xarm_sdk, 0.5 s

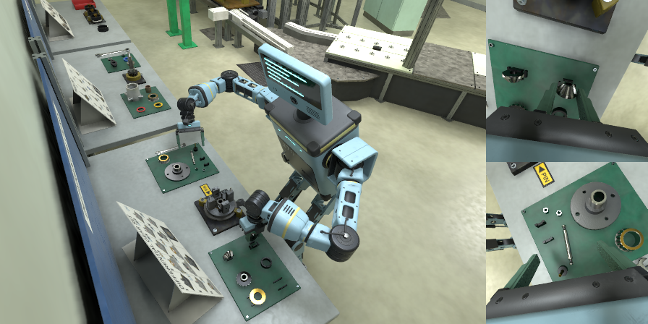R 462 -392 72, 13 45 -88, 96 -26 1, 110. L 464 215 59, 1 0 -100, -100 0 -1, 38. Base. Camera 900 770 1134, -40 -60 -69, -86 51 5
right.set_servo_cartesian([461.7, -391.5, 72.0, 179.2, -28.2, 75.1])
right.set_gripper_position(850)
left.set_servo_cartesian([463.9, 215.1, 59.1, -179.6, 0.1, -90.2])
left.set_gripper_position(292)
base.move(0.0, 0.0, 0.0)

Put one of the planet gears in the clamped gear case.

right.set_servo_cartesian([461.9, -392.0, 71.4, 179.3, -28.3, 75.1])
left.set_servo_cartesian([482.3, 124.9, 115.3, -179.8, -0.3, -90.2])
left.set_gripper_position(1)
base.move(-0.2, -0.1, 0.0)
